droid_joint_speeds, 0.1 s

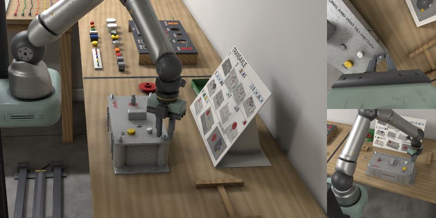R joints 8 42 -42 99 35 52 59, 460 -329 118, 0 0 -100, 83 -55 0, 27. Torso joints 577. Camera 173 -1766 957, 17 87 -46, 99 -16 6

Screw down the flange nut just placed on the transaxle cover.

[0.29, -0.14, 0.41, -0.01, -0.35, -0.11, -1.96, 0.76, -0.003]
